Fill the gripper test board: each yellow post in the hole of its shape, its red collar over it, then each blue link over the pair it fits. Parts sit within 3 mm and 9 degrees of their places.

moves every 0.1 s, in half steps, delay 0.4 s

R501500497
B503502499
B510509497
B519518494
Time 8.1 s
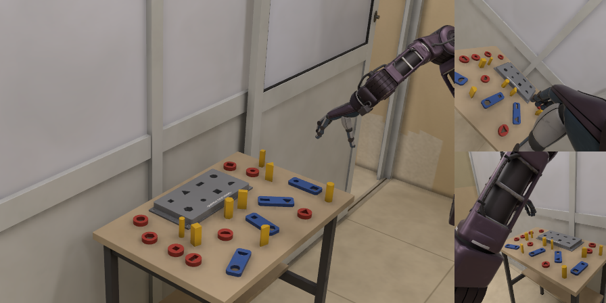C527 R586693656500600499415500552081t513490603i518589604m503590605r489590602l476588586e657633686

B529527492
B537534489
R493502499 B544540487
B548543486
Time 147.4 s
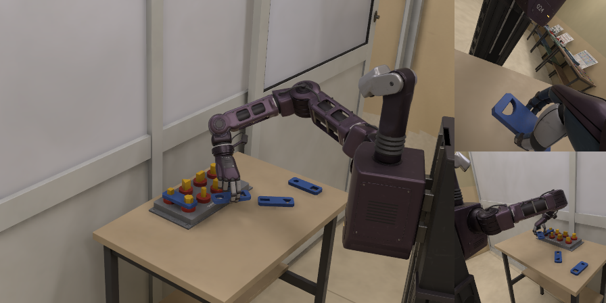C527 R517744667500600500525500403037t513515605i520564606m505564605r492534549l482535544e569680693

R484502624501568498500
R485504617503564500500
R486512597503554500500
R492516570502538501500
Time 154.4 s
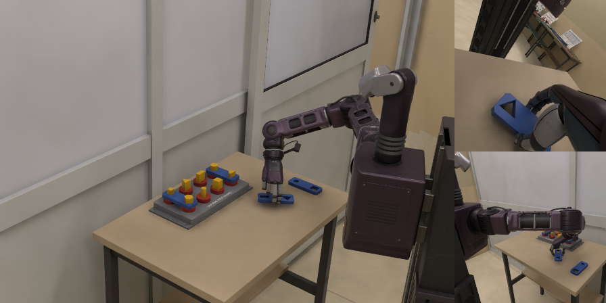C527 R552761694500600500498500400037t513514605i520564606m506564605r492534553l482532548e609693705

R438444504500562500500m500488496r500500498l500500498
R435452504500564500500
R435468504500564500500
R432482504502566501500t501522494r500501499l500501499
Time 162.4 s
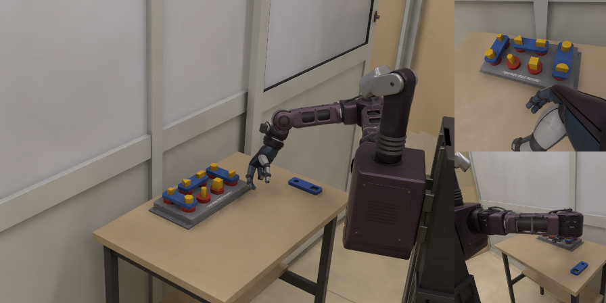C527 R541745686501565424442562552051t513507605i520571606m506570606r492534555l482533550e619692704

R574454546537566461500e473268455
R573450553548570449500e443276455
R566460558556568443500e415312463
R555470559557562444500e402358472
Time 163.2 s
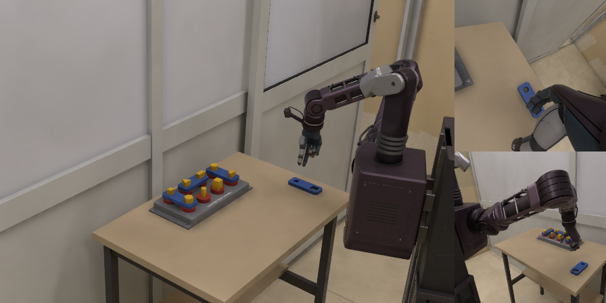C527 R573736708482590460531543584051t513507605i520571606m506570606r492534555l482533550e636661693

R510488519526516488500e466486497
R505490512519510493500
R503494508512506495500
hold
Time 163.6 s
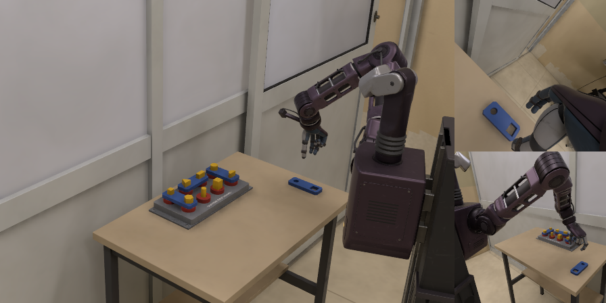C527 R579734717495599488556512582051t513507605i520571606m506570606r492534555l482533550e622648691

hold
hold
hold
hold
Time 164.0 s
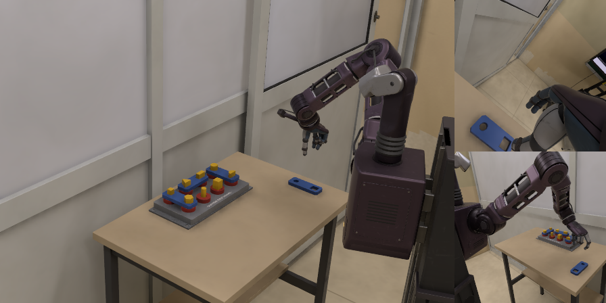C527 R580732720500600500562500578051t513507605i520571606m506570606r492534555l482533550e617646690

R497500497
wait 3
R498528499e478502504
R498558499e463518515
R498594499e457548534
R498610499t500499500i500502500m500502500e468576546
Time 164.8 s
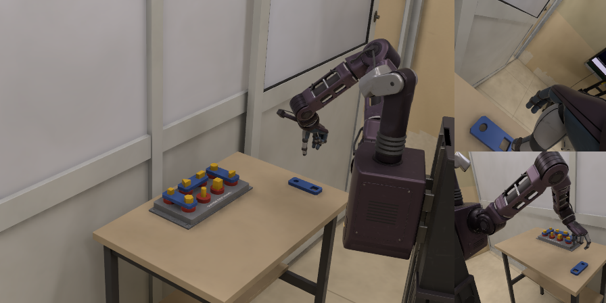C527 R580732720500600500562500578051t513507605i520571606m506570606r492534555l482533550e616646690

R501604498
R503580497
R500544497502498501500
hold
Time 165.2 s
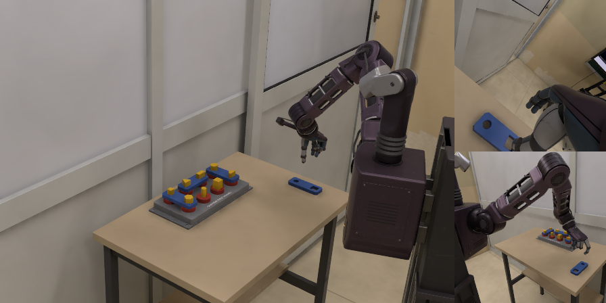C527 R579741720500600500562500578051t513507605i520571606m506570606r492534555l482533550e611649693

hold
hold
hold
R497510500
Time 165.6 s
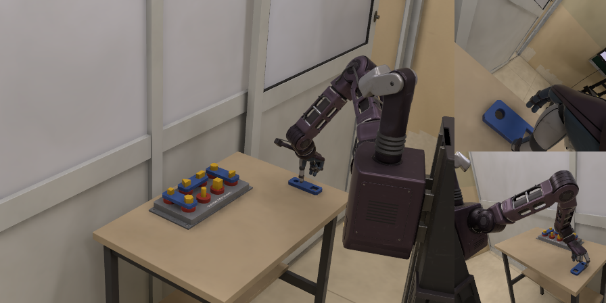C527 R580758720500600500562500578053t513507605i520572606m506572606r492534555l482533550e608662700

R496522502i500502500
R497532500t500505500i500499500m500497499
R498532499i500497500m500495500
R500524497i500498500m500495500
R500514497t500504500i500497500m500495500
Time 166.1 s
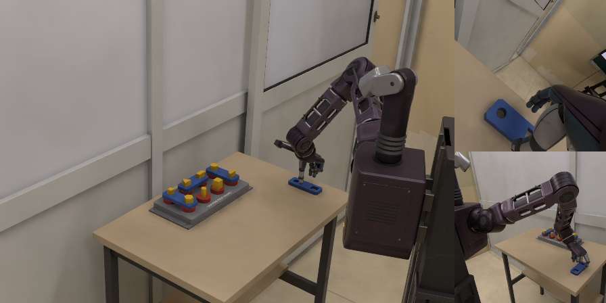C527 R579758720500600500562500579053t513507605i520572606m506572606r492534555l482533550e608663700

R498504499500500500500t500504500i500497500m500495500
Rm500495500
Rt500499500i500496500m500499500
Ri500495500
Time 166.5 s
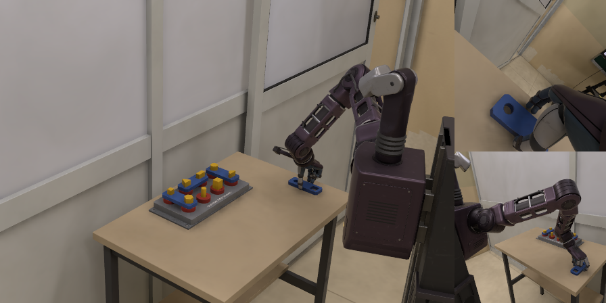C527 R579764721500600500561500579046t513511605i520571606m506568606r492534555l482533550e608669702

Ri500494500
R495486496500498500500i500494500
R490464494500494500500t500502500i500498500m500499500
R467446487500480500500t500511499i500496499m500495499r500500499l500500499e483450483
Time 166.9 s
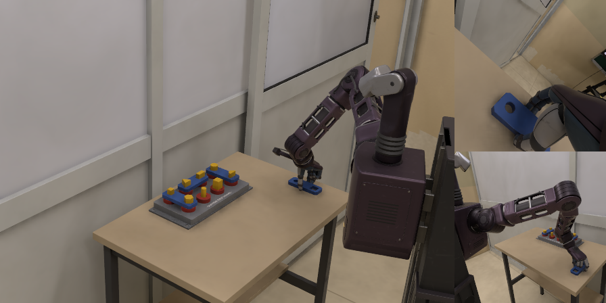C527 R579765721500600500561500579041t513512605i520568606m506565606r492534555l482533550e608670702

R436444473500462500500t501519497i499492498m499491498r500500497l500500498e453438475
R408452462500446500500t502523495i499489497m499490497e440448474
R395458456500438500500l501500498e445462478
R391460455500434500500t502522495i499487498m500489497r500500498l501501498e458472481
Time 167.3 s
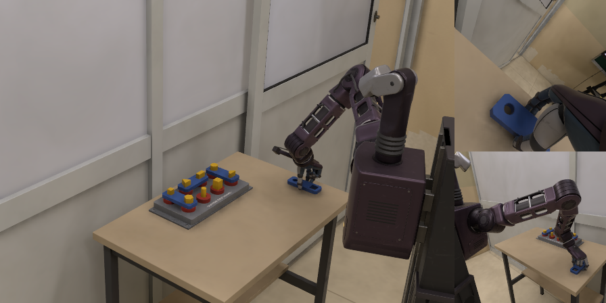C527 R578763720500600500560500580041t513511605i520563606m506565606r492534555l482533550e608668702

R392462453499434502500r499500498e465482485
R394462454499436502500r499500498l500500498e469486486
R391462455499436502500e466484484
R389462456500434500500i498488497r500500498l500500498e462482480
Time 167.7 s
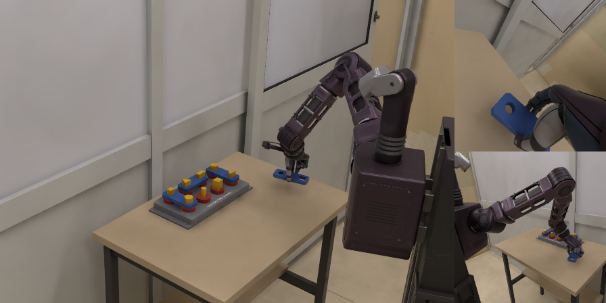C527 R564753715500600500534500594037t513514604i520563605m505563605r492534552l482533548e599658697

R389468453500432500500e460484478
R391476455499432502500
R388484455499432502500r500501499l500501499e461508490
R389494456499434502500e463528502
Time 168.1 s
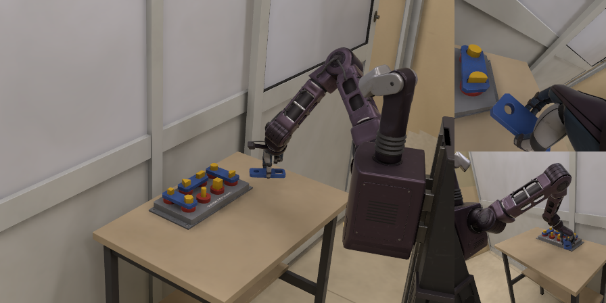C527 R544746707500600500493500600037t513513605i520562606m506563605r491534550l482533546e592654694

R392500456500436503500e460530500
R407508463500444503500
R427512471500456503500r500501499l500501499
R455512482499472502500
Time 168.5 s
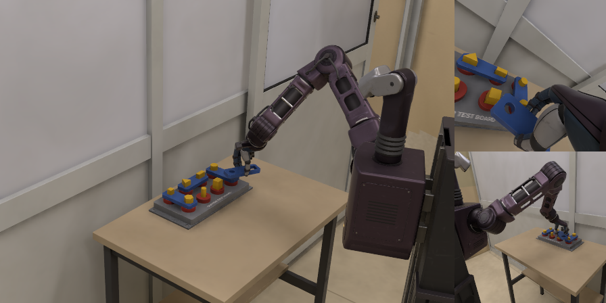C527 R523742698501600500451501587037t513513605i520562606m505563605r492534549l482534544e583652690

R478506491
hold
hold
R501498498500500503500
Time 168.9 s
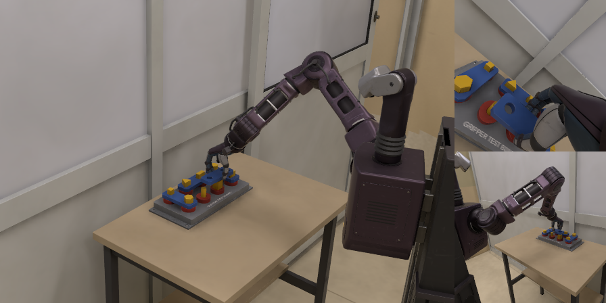C527 R505743691501600500423501564037t513513605i520562606m505563605r492535548l482535543e575657689

hold
hold
hold
hold
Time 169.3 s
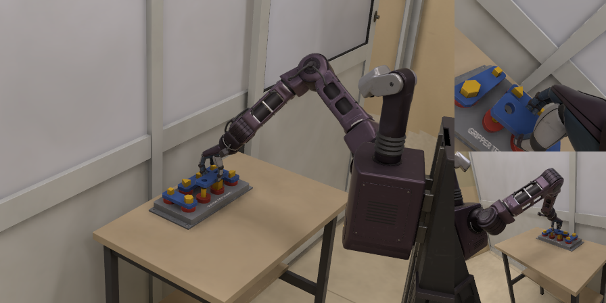C527 R502744690501600500420501560037t513513605i520562606m505563605r492536547l482535543e573658688

hold
hold
R503498500
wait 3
R498508496501500498500
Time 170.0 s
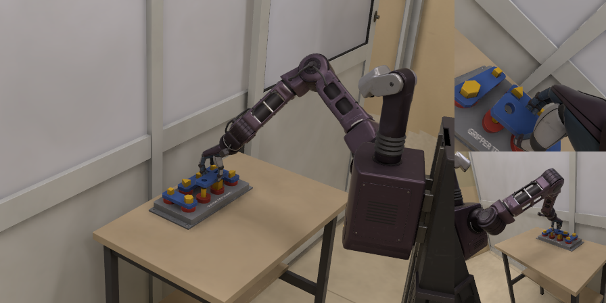C527 R502744690500600500420500559037t513513605i520562606m505563605r492536547l482535543e573658689

R498516496503502497500
R498518496
R500516497
R500512497
R501514498
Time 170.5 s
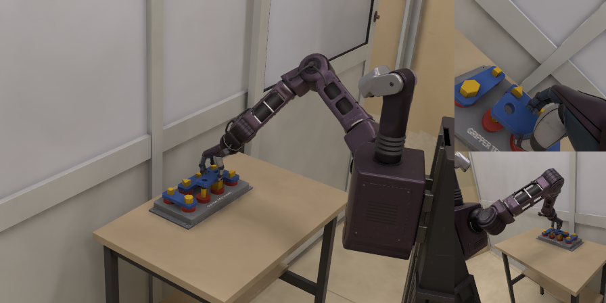C527 R502744691500600500420500559037t513513605i520562606m505563605r492536547l482535543e573658689

R501520498
R501526498
R503530497
R501526498
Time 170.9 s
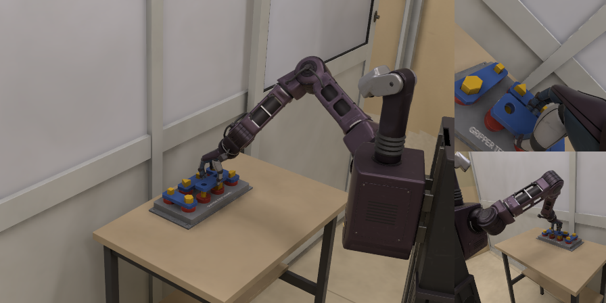C527 R502748690501600501420501560037t513513605i520562606m505563605r492536547l482535543e571660688

R503518497
hold
hold
R501500498
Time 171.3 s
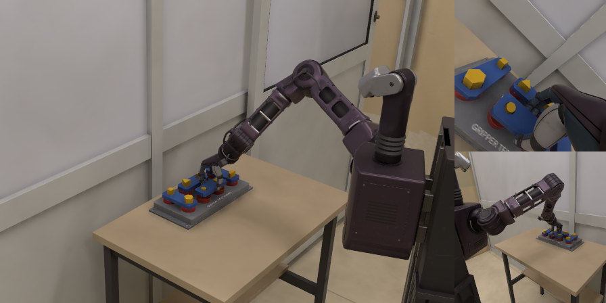C527 R502753690501600501420501560037t513513605i520562606m505563605r492536547l482535543e569663689

hold
Rt501512498i500494499m500495499
R501498498t500501500i500501500m500500501
Rt500498500i500502500m500502500
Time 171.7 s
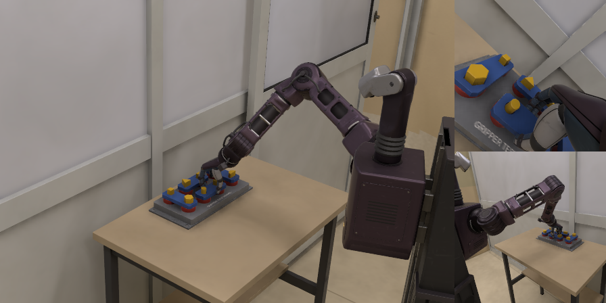C527 R502755690501600501420500560037t513513605i520562606m505563605r492536547l482535543e569665689

Rt500496500i500504500m500504500
R500498497t500494500i500508500m500507499r500500501l500500501
R500494497r500498503l501498504
R501478496t500499500i500504500r500499505l500499503
R504450495r500499503l500498504
R520422483t500492500i500509500m500510500l500499503e540456503
R546404466r500500502e564442506
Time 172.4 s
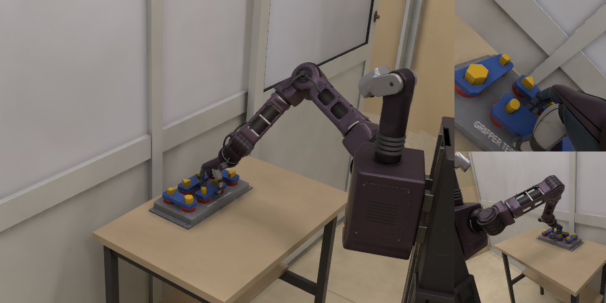C527 R502755690501600501420500560046t513509605i520567606m506567605r492536547l481535543e569665689

R569398449
R580398440l501500501
R576414441r500500502l501500501
R566440449
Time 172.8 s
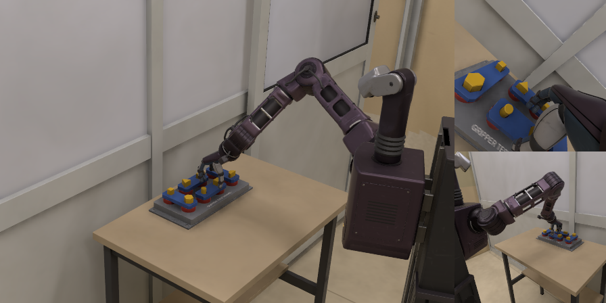C527 R503747690501600501420500560055t513505605i520573606m506573605r492534552l482533548e572660689

R547466464l500500501
R526486480r500500501
hold
R500500497
